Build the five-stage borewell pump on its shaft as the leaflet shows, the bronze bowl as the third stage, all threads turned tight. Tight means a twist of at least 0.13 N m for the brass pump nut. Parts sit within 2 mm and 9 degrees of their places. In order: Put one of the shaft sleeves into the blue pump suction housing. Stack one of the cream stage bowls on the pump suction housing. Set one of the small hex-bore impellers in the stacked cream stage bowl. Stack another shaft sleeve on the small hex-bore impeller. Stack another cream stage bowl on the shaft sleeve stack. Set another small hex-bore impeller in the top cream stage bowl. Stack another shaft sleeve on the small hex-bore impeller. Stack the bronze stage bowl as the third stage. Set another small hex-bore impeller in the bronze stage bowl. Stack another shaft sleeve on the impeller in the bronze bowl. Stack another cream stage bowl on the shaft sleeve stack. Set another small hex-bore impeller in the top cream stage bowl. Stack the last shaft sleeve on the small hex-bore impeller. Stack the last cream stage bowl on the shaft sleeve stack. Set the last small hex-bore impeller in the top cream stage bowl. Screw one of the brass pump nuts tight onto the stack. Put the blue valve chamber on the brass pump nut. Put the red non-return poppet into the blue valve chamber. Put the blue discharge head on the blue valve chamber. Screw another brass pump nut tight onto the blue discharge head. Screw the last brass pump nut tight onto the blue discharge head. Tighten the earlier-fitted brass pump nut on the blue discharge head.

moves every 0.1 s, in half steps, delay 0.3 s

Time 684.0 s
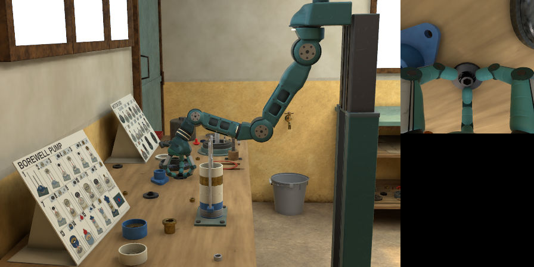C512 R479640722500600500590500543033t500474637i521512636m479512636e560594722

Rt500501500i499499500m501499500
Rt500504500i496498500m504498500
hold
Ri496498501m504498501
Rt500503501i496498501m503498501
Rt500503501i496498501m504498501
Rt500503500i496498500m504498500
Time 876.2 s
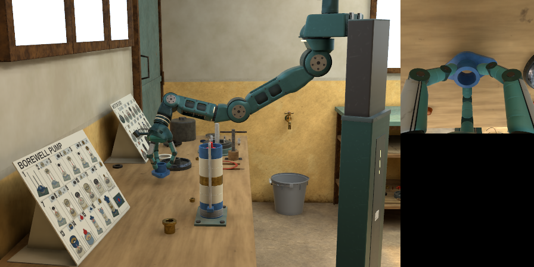C512 R462622706500600500560500580040t500471652i524514652m476514652e538575719

R569496422
R569496425499498499500
R570496426
R572496427501496499500
R573498429
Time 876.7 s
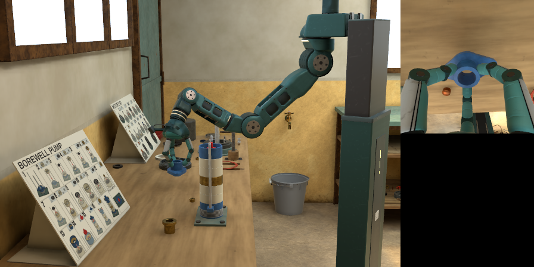C512 R479617686499600500561500579040t500471652i524514652m476514652e549588708

R575498430499496499500
R575496430499496499500
R573496432500496500500
R573496434500494500500
R565496446
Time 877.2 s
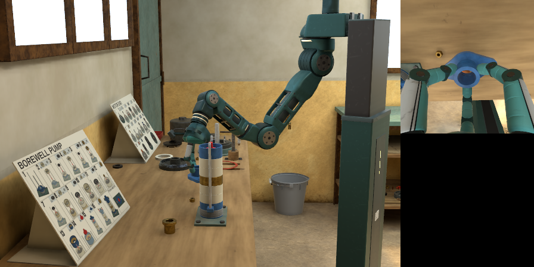C512 R499617666500600500559500581040t500471652i524514652m476514652e561596699

R551496457500496500500
R528498477
R510496493
R500496500
hold
